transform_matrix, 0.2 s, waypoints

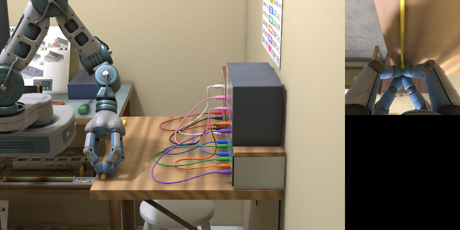R 325 -272 27, 0 -60 -80, 71 -57 43, 2, tips 0 -13 154, 14 0 154, 0 8 152, -9 0 152. Base. Camera 568 -1697 604, -4 96 -29, 100 3 -2
matrix: 0.708 0.706 0.003 0.325 0.566 -0.565 -0.600 -0.272 -0.422 0.426 -0.800 0.027; gripper: 0.002; thumb: 0.000 -0.013 0.154; index: 0.014 0.000 0.154; middle: 0.000 0.008 0.152; ring: -0.009 0.000 0.152
base: 0.000 0.000 0.000

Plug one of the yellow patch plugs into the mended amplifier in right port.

matrix: 0.708 0.707 0.002 0.325 0.566 -0.565 -0.601 -0.272 -0.424 0.427 -0.799 0.042; gripper: 0.000; thumb: 0.000 -0.001 0.148; index: -0.006 0.000 0.142; middle: 0.000 -0.008 0.142; ring: 0.007 0.000 0.142
